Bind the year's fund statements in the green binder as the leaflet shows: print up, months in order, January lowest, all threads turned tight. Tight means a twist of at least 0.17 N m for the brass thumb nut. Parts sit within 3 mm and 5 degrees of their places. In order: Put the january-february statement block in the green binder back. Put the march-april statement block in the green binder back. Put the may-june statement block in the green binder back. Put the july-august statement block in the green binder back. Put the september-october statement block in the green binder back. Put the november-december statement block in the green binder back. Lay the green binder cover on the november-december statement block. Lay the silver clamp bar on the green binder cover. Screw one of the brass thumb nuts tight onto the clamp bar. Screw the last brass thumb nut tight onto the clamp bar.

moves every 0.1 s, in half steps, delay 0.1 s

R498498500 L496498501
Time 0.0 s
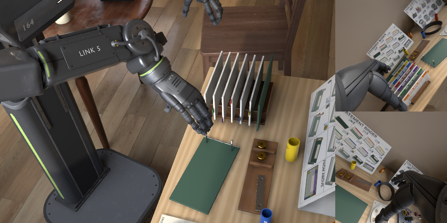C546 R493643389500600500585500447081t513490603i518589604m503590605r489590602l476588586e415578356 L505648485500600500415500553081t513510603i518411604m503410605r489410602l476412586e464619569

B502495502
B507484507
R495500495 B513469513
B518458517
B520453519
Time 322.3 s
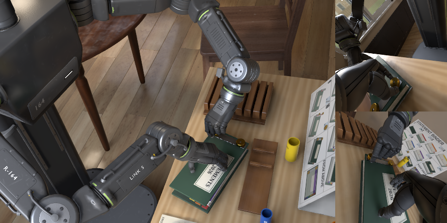C546 R501710403501600500597499523064t512501604i517578606m503578605r489578602l477579590e421668347 L510709431500600500575500566012t512478604i512445605m506462553r491464547l482465543e496638504

Ri501500499 Lt500501500i500499500
Rm500501502 Lt500502500i500498500
Lt500508500i500493500m500501503r500501503l500500502
Lt500506500m500500505l500501503
Li500496500m500500505r500502506l500502505
Rt499505501 Lm500500505r500500503
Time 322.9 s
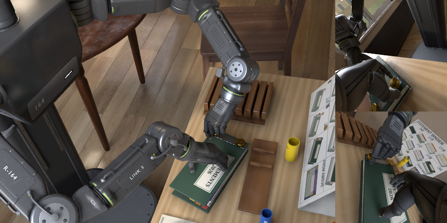C546 R501710403501600500597499523064t512501604i518578605m503578605r489578602l477579590e421668347 L510709432500600500576500566022t512484604i512437605m506463557r491465550l482466545e496638504

Lm500501504r500500503l500500502
Ri499500501 Lm500501503l501500501
Lr500500502l501500501
Ll500500501
Ll500500501
Lr500501501l500500501
hold
Rt499504500
hold
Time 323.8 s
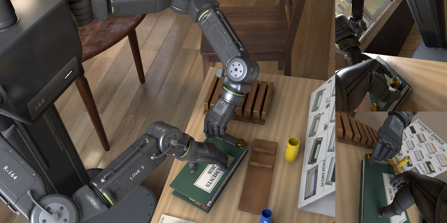C546 R501710403501600500597499523064t512501604i517578606m503578605r489578602l477579590e421668348 L510709432500600500576500565022t512485604i512437605m506464562r492466555l482467550e496638504

hold
Rm500501503 L498500498
L496498499502502502500
L496498501
Rt500504501 L496496501
hold
L500496498500496500500
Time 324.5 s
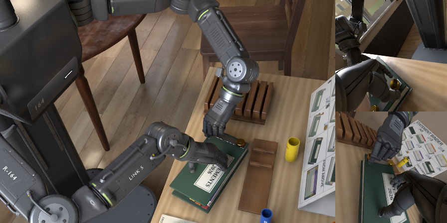C546 R501710403502600500597498523064t513501605i517578606m504578606r489578602l477579590e421668347 L509709432500600500576500565022t512485604i512437605m506464562r492466555l482467550e496638503

L502496498500472500500
Rm500502501 L502498498500444500500
L500500500500422500500
L500500500500412500500e483478557
Rm499502501 L500498500500410500500
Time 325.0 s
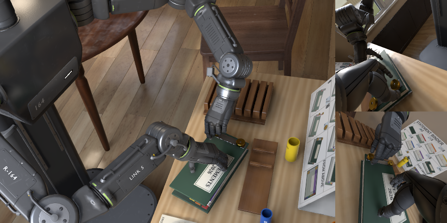C546 R501710403501600500597499523064t513501605i517578606m504578605r489578602l477579590e421668347 L509708432500600501553499585022t512485604i512437605m506464562r492466555l482467550e494637509

L500498500498410500500
Rt500503500 L498500500498410500500
L496500501498410500500
L496498499498410502500e487498526
L496498497496410502500
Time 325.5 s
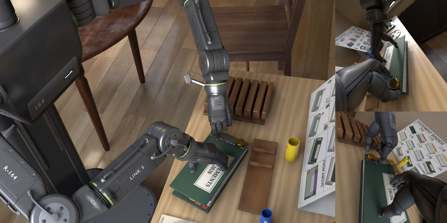C546 R501710403501600500597499523064t513501604i517578606m503578605r489578602l477579590e421668347 L509709432500600502492498600022t512485604i512437605m506464562r492466555l482467550e492630517

L499498496498408500500e488536518
L503498496498408498500
Rm500502502 L505498495498406496500
Ri501500499 L504498498498406496500
L502498498498406498500e511530464
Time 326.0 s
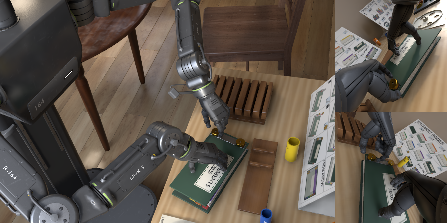C546 R501710403501600500597499523064t513501604i517578606m503578605r489578602l477579590e421668347 L509708432498600500434499575022t512485604i512437605m506464562r492466555l482467550e490636520

L502500498500412498500
L502504500500436498500
L502506500
L502506500502486500500
hold
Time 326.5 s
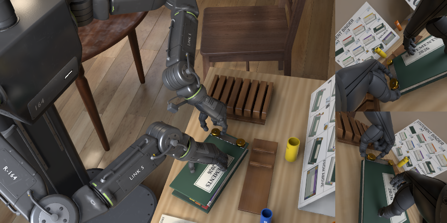C546 R501710403501600500597499523064t513501604i518578605m503578605r489578602l477579590e421668347 L509708432500600498407500537022t512485604i512437605m506464562r492466555l482467550e492641514

Rt501503500
hold
Rt501503501
hold
Rt501504501
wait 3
L504502499t500495500i500505500
L506504499502498500500t501489500i501511500e503496494
Rt501503500 Lt501489500i501512500e503496494
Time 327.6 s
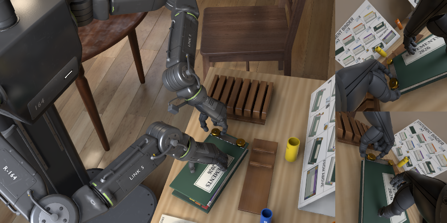C546 R501710403501600500597499523064t513501605i518578605m504578605r489578602l477579590e421668347 L509709432499600499407500536021t512484604i512438605m506464562r492466555l482467550e492642513

Lt500491501i500503500
Rt501503501 Lt500495498i501509497
Rt501503501 Lt502482493i503521491m500500498r500500498l500500498
Lt504471486i506532484m500500497l501500498
Rm499501502 Lt504470486r500500497
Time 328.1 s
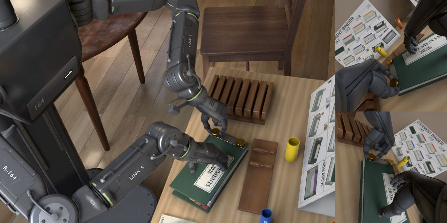C546 R501710403501600500597499523064t513501605i518578605m504578605r489578602l477579590e421668347 L510709432500600500407500536010t512477604i512445605m506464561r492466555l482467549e492641512

Rm499502502 Lt504468485i506532484m500500497l501500498
Lr500500498
Rt501502500 L502500500500504500500m500500497r500500498l500500498
L500500500500510500500r500500498l500500498
L500500500500520500500t505472487i505529486m500500497r500500498
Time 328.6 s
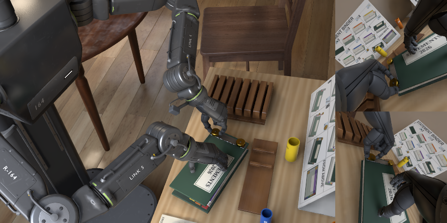C546 R501710403501600500597499523064t513501605i518578605m503578605r489578602l477579590e421668347 L510709432500600500407500536009t512476604i514445605m506464557r492466551l483467546e492641512

L500500500500526500500t503480493i503522492r500500498l500499498
Rm499502502 L502500500500530500500t502487496i502515495m500500498r500499498
L502500500500532500500m500499498
L502500500500534500500t500486496i501516495r500499499l500499499
L502500500500534500500r500499499
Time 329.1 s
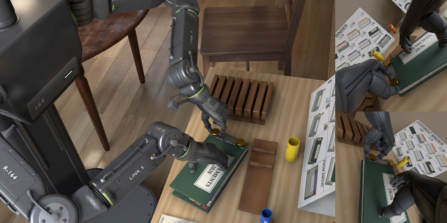C546 R501710403501600500597499523064t513501604i518578605m503578605r489578602l477579590e421668347 L510709432500600500414500551010t515476604i513445605m506463553r492466548l482466544e491640516

L502500500500532500500t498486495
L502500498500532500500e497486510
L500500498500532500500t497483494i503519493r499499499
L500500498500534500500t497479492i504522491
L502500500500534500500t497476491i505525489
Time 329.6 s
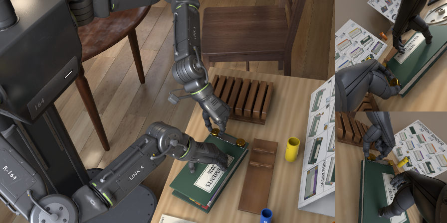C546 R501710403501600500597499523064t513501604i518578605m503578605r489578602l477579590e421668347 L510709432500600500428500570010t517476604i513445605m506463552r492465547l482465543e490637518

L502500500500534500500t497473489i503528487
L504500501500532500500t499470487i502529485
Rt501502501 L506500503500530500500t499469485i506531484
L506500503500522500500
Lt497470485
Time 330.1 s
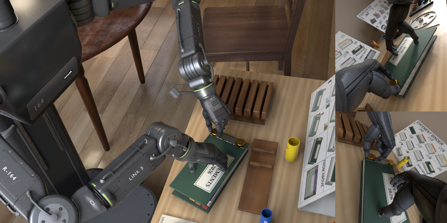C546 R501710403502600500597498523064t513502605i518578605m504579605r489578602l477579590e421668347 L509709432500600500447500585008t517475604i513446605m506463552r491464547l482465543e490635520

hold
Rm499501501
Rt501501500
hold
Rt501500500 L502502500500500500500t494471486i506532483
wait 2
Rt501500500
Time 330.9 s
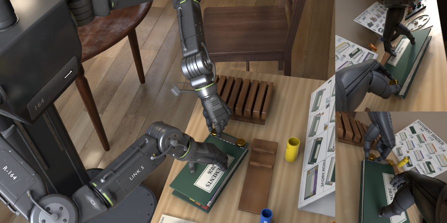C546 R501710403501600500597499523064t513501605i518578605m503578605r489578602l477579590e421668348 L509709432500600499452501588007t517474604i513446605m506463552r491464547l482465543e490634520

L502500500
Rt501500500
hold
L502502500t494471486
hold
Lt497484495i503518494
Rm499501502 Lt501500500i500501500
Lt501501500i500499500
Lt500501500i500499500
Rt501501501 Lt499501500i500499500
Lt499502500i500498500
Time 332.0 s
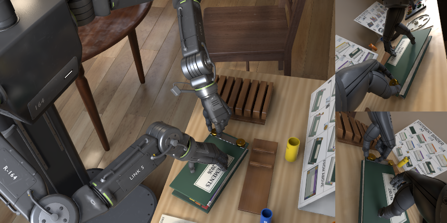C546 R501710403501600500597499523065t513501604i518578605m503578605r489578602l477579590e421668347 L509709432500600500452501587011t518477604i513444605m506463552r491464547l482465543e490634520

Lt497508500i500492500m500501504r500501503l500500501
Lt495509500m500501505l500502505
Lt496505500i499496500m499500506r500501506l500501503
Rm500502502 Lm499500505
Lm500500505l501501502
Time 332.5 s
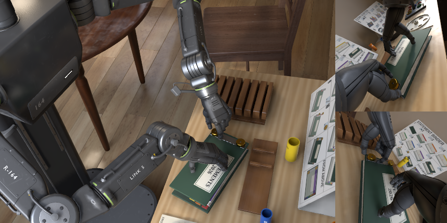C546 R501710403501600500597499523064t513501605i518578605m503578605r489578602l477579590e421668347 L509709432500600500452500587022t514485604i513436606m505463558r491466552l481466546e490634520

Lt499500500r500500502l501501503
Rm499503502 Ll501501503
Rt501500500 Lr500500501
Lr500500501
hold
hold
Rt501500500
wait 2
L506498501t500495500i500506500
L511498505502498502500t500489500i501512500
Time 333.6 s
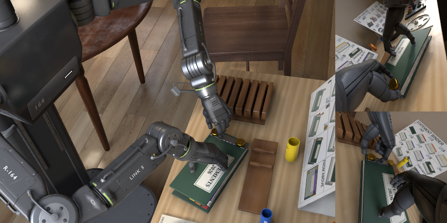C546 R501710403501600500597499523064t513501605i518578605m503578605r489578602l477579590e421668347 L509709432500600500452500588022t513485604i512437606m506464562r491466555l482468550e490634520

Rm500504502 L511498505t500489500i501512500
Lt500491500i500507499
Rt501499500m500504502 Lt500496498i501509497
Rm499504501 Lt501483493i503521491m500500498r500500498l500499499
Lt502471487i506532484m500500497l501500498
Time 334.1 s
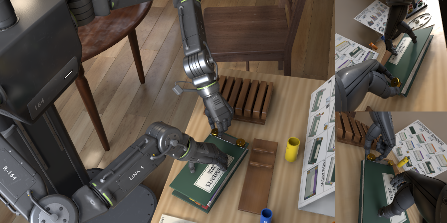C546 R501710403501600500597499523064t513501605i518578605m504578605r489578602l477579590e421668347 L511709432500600501451499587011t513477604i512445606m506463562r491466555l482468550e490634520

Lt503468486i507532483r500500498l501500498
Lt502471487i506530485m500500497r500500498l501500498
L500500498500502500500t502468485i507532483r500500498l500500498
L500500498500506500500m500500497r500500498l500500498
L500500498500512500500r500500498l500500498
L498500498500520500500m500500497r500500498
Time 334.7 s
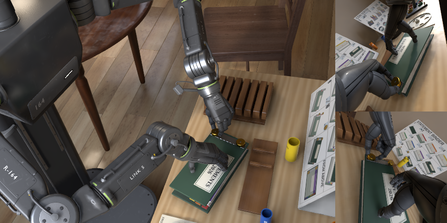C546 R501710403501600500597499523065t513501604i518578605m503578605r489578602l477579590e421668347 L511709433500600500451499587008t514476604i513447605m506463557r491466552l482467546e490634520

L498500498500528500500
L498500496500534500500t501469485m500500498r500499498l500499498
Rm500505502 L493500495500536500500t508474488i507531483m500499498
L496500497500538500500t506486494i504521488r500499498
Rt501503500m498507502 L496502499502538500500t507489495i504518490l500499499
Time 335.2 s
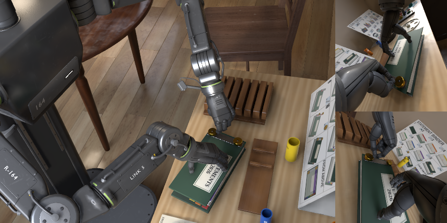C546 R501711403501600500597499523067t512498604i518578605m504577604r489578602l477579590e421668347 L512709432500600500468500595000t509460598i515458602m506463554r492465549l482466544e491631519

Rt501504501 L494502501502532502500t504512506i498491504m500501507r500501505l500501505
Rm498507503 Li498491503
Rt502504501
Rt502504501 Lt503505502i500497501r500500502
Rt502505500m498507502 L500502498m499500502r500500502l501500501
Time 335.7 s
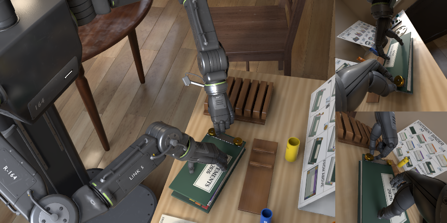C546 R501710403502600500597499523067t512499604i518578605m504578605r489578602l477579590e421668347 L511709432500600501487499599001t510470604i513451605m506464560r492466553l482467548e492629517

L500502498500500500500t503501500i500499500l501500501
Rm497507502 Lt503500500i500501500m500500502l500500502
Rt502505501 Lr500500501
Lt504499500i500501500l500500501
Rt502506501 Lt503502499i499497499
Lt503508499i499490499
Rt503506501 Lt503514499i500486499
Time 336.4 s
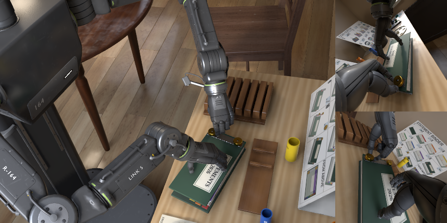C546 R501710403502600500597498524066t512499604i518578605m504578605r489578602l477579590e421668347 L511709432500600501487499599005t513474605i513449606m506463562r492466555l482467550e492629517

Rm497507501 Lt501512499i500490500
Rt503506501 Lt498505500i500496500
Rt503506501 Lt498499500
Lt498498501
Rt503507501
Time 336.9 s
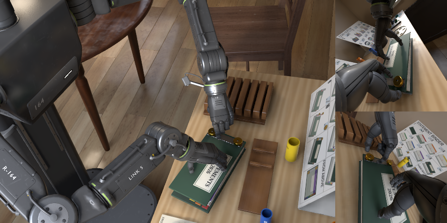C546 R501710403502600500597498524066t512500604i518578605m504579605r489578602l477579590e421668347 L511709432500600501487499599024t513486604i513436605m506463562r492466556l482467550e492629517

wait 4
Rt504507501m497506502
hold
L504502498
hold
Rt504508501m496505501
hold
hold
L498500498
L492498499
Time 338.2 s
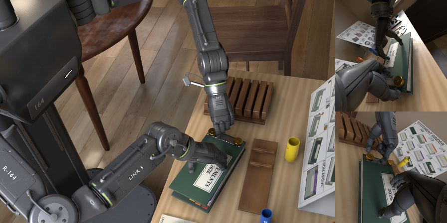C546 R501710403501600500597499524066t512500604i518578605m503579605r489578602l477579590e421668347 L511709432500600501487499599022t513485605i513436605m506463562r492466556l482467550e492629517

L488500500
L486502500500496500500
Rt505509501 L488502500500476500500
Rm497505502 L492502499500454502500
L496502499500436500500
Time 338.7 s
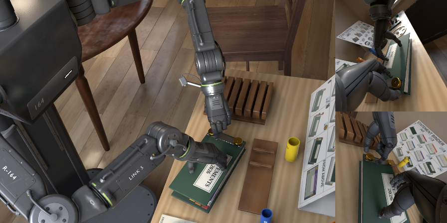C546 R501710403501600500597499524066t512500604i518578605m503579605r489578602l477579590e421668347 L508709433500600501484499599022t513485605i513436605m506463562r492466556l482467550e492629518

L500500498498426500500
L504500498498422498500
Rm497504502 L506500497498422498500
L504500499498422498500
L502500500498422498500
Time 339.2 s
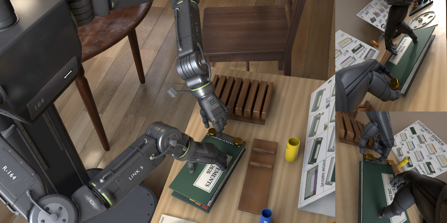C546 R500710403501600500597499524066t512500605i518578605m503579605r489578602l477579590e421668347 L508709433499600501439499579022t513485605i513436605m506463562r492466556l482467550e490636520

L502500498500422500500e513524464
L502502498500426500500
L502504498500448500500
L502506498
L500506498502490500500
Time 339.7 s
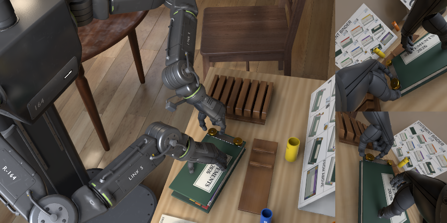C546 R500710403501600500597499524066t512500605i518578605m503579605r489578602l477579590e421668347 L508709433500600499408500539022t513485605i513436605m506463562r492466556l482467550e492641514

hold
hold
Rt506509500
hold
Rm498503501
hold
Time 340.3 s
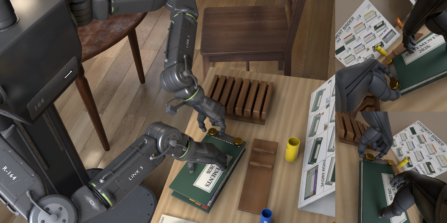C546 R500710403502600500597498524066t512500604i518578605m503579605r489578602l477579590e421668347 L508709433500600500406500535022t513485605i513436605m506463562r492466556l482467550e492642513

hold
Rt505509501
Rm497502502
hold
Rt505510501
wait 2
L502500500t500494500i500505500
L502500500500498500500t500489500i500511500
Rt505511502 Lt500488500i500511500
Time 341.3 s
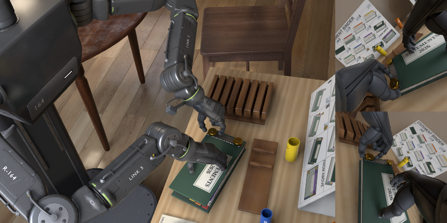C546 R501711403501600500597499524066t512500604i518578605m504579605r489578602l477579590e421668347 L508709433500600500406500535018t513482605i513439605m506463562r492466556l482467550e492642513

Lt500496499i500504499
Rm497502502 Lt502484494i503514495m500500498r500500498l500500498
Lt503472488i505526489m500500497l501500498
Lt504467485i505530485r500500497l501500498
Rm497502502 Lm500500497l501500498
Lt504467484i506531484r500500498
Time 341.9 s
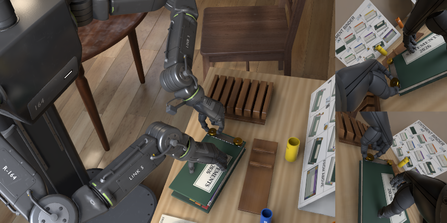C546 R501710403501600500597499524066t512500605i518578605m503578605r489578602l477579590e421668347 L508709433500600500406500534009t512476604i513445605m506463560r492466553l483467548e492642513

Rm497502502 Lm500500497r500500498l500500498
Rt506511500 L501500496500506500500r500500498l500500498
L501500496500512500500
L501500496500520500500t505468484m500500498r500500498l500499498
L501500496500526500500
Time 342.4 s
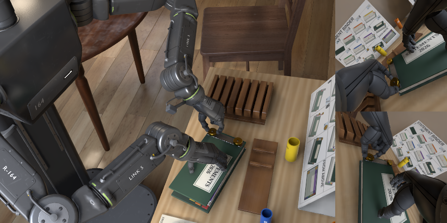C546 R501710403501600500597499524066t512500604i518578605m503579605r489578602l477579590e421668347 L508709433500600500407500537008t513475604i513445605m506463556r492466550l482467545e492642514

L501500496500532500500
L501500496500534500500m500499498r500499498l500499499
Rm497501502 L501500494498534500500
L501500496500534502500
L502500498500534502500t500471487i505528487r499499499l500499499
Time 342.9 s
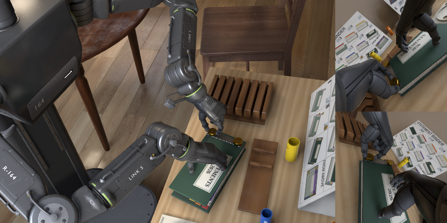C546 R501710403501600500597499524066t512500604i518578605m503579605r489578602l477579590e421668347 L508709433500600500417500556009t516475604i513445605m506462553r492465548l482466543e491640517

L501500496500534500500t500468484i506531484e498482512
Rt507512501 L501500496498534500500r500499499
L501500496498534500500t499468485
L501500496500534500500t498468485r500499500
L501500496500534500500
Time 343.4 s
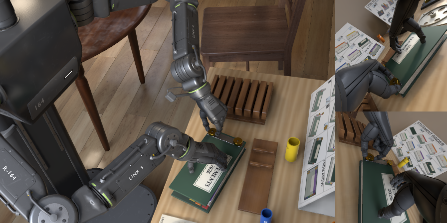C546 R501710403501600500597499524066t512500604i518578605m503578605r489578602l477579590e421668347 L508709433500600500433500574009t517475604i513445605m506462553r492464547l482465542e490637520

L501500496500534500500
Rm498501502 L503500496500534500500
L504500498500534500500t496468485
L504500498500532500500
L502500498500524500500
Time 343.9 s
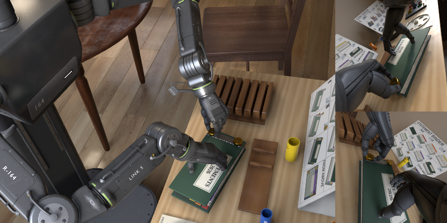C546 R501710403501600500597499524066t512500604i518578605m503579605r489578602l477579590e421668347 L508709433500600500452500588009t517475604i513446605m506462553r492464547l482465542e490635521

hold
hold
hold
Rt507513501 Lt494468484i506532483
hold
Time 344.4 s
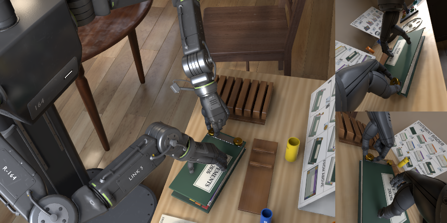C546 R501710403501600500597499524066t512500604i518578605m504579605r489578602l477579590e421668347 L508709433500600500459500591009t517475604i513446605m506462553r492464547l482465542e490633521

L501502496500508502500
Rm497500502 L501502496500520502500
L502502498500530502500e508476487
L502500498500534500500
L504500498502536500500
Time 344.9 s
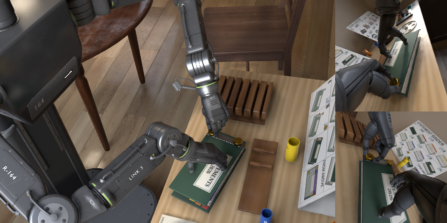C546 R501710403501600500597499524065t513500605i518578605m503579605r489578602l477579590e421668347 L508709433499600500469500595009t515475604i513445605m506462553r492464547l482465542e490632520

Rt506512501 L504500498502538500500e507484489
L504500498500538500500
L502502498500538500500
L502502498500538500500
Rt506511501 L501500496500538500500t495468485
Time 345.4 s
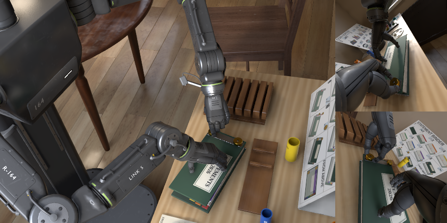C546 R501710403501600500597499524065t513501605i518578605m503579605r489578602l477579590e421668347 L508709433500600500494500600009t515475604i513445605m506462553r492464547l482465542e492629518

L501500496500532500500
Rm497499502
hold
Rt506511501
Rt506510501
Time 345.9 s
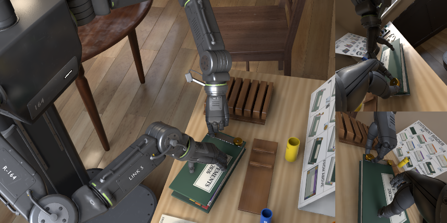C546 R501710403501600500597499524065t513500605i518578605m503578605r489578602l477579590e421668347 L508709432500600500510500600009t515476604i513446605m506462553r492464547l482465542e492631517

hold
R499526494 Lt498475490i504525489
R499516494 Lt498491498i502509498
R499504494 L502500498t500501500i499500500
R499502494 Lt499501500i499499500
Rt503507500 Lt498501500i499498500
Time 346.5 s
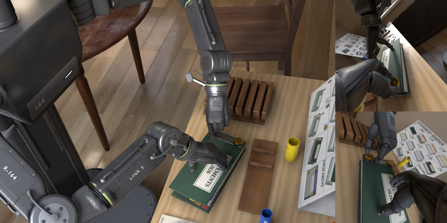C546 R501710403501600500597499524060t517505606i518578605m503578606r489578602l477579590e421668347 L508709432500600500510500600012t517478605i513445605m506462553r492464547l482465542e492631517

R498504496t500502500 L498498500500502500500t499501500i500498500
R496502497t498499499m498501500 L496492501t499506499i500494500m500500501r500501501l500501501
R496486497t496493499m499501500 L496470499t498512499i500488500m500501505l501502502
R496466497t496492499 L498446502t498509500i500491500m500500505r500502505l500501503
R493434495t497494499m501500499 L502418516m500500505r500501503l500501503
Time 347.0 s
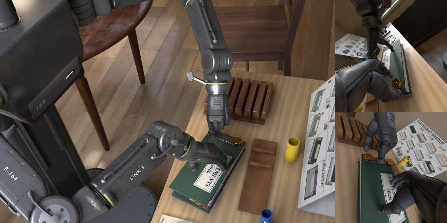C546 R501709402500600500597500523060t515505605i518578605m501578606r489578602l477579590e421668347 L508707432500600500511500599025t514487604i513435605m506463556r492465548l482466544e492630517

R488412487m502500499 L506400533t499501500m499500505r500501506l500501505
R479402475t499499500e501448462 L509398555e467466557
R473404461e493434448 L513406569l501500503
R470420457e487434447 L515422569m500500501
R475438461e486442455 L512440559r500500501
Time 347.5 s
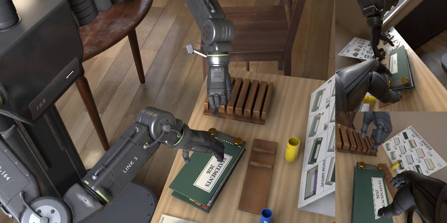C546 R498692398500600500597500523065t513501604i518578605m503578606r489578602l477579590e422660341 L511688441500600500511500599029t513489604i513433605m505463562r492466555l482467550e486624527

R483462474e490462471 L507462537
Re496478484
L501494506
hold
hold
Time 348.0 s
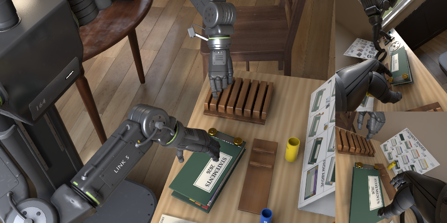C546 R495686394500600500597500523065t513501605i518578605m503578606r489578602l477579590e420652335 L512682447500600500511500599029t513489604i513433605m505463562r492466556l482467550e481623533

hold
hold
L496498501
L494496501
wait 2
L496498499
hold
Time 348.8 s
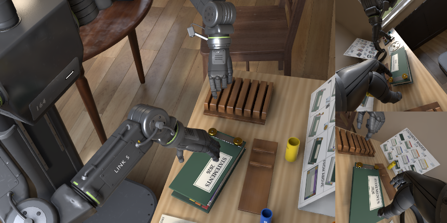C546 R495686394500600500597500523065t513501605i518578605m503578606r489578602l477579590e420652335 L512682448500600500511500599029t513489604i513433605m505463562r492466556l482467550e481623534

hold
hold
hold
hold
hold
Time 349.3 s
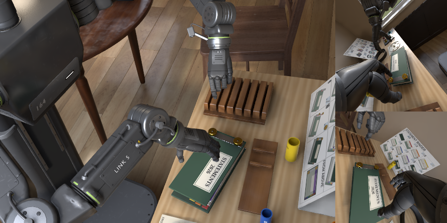C546 R495686394500600500597500523065t513501605i518578605m503578606r489578602l477579590e420652335 L512682448500600500511500599029t513489604i513433605m505463562r492466556l482467550e481623534

hold
